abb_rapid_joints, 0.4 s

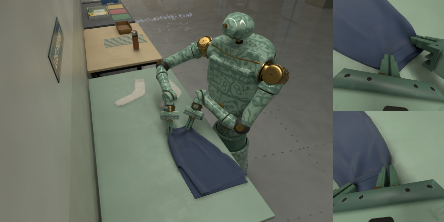R joints 66 40 -86 106 60 -50 34, 506 -68 860, 41 50 -76, 79 -61 2, 8. L joints 36 0 -73 105 43 -144 146, 402 -23 861, 63 17 -76, 34 -94 8, 4. Torso joints 330. Base. Camera 1080 705 1791, -46 -63 -63, -79 61 -3
T_ROB_R: MoveAbsJ [65.6,40.4,-85.6,105.8,60.1,-49.6,34.3], vmax, fine, tool0;
T_ROB_R: g_MoveTo 8.3;
T_ROB_L: MoveAbsJ [36.1,0.4,-73.4,105.5,43.5,-144.0,145.5], vmax, fine, tool0;
T_ROB_L: g_MoveTo 3.7;
Set_torso [330.0];
Set_base [0.0,0.0,0.0];

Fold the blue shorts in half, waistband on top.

T_ROB_R: MoveAbsJ [69.7,38.8,-86.3,107.3,64.3,-58.5,38.4], vmax, fine, tool0;
T_ROB_R: g_MoveTo 5.9;
T_ROB_L: MoveAbsJ [33.4,-0.4,-67.5,109.1,44.3,-145.4,142.1], vmax, fine, tool0;
T_ROB_L: g_MoveTo 2.6;
Set_base [0.0,-0.1,0.0];
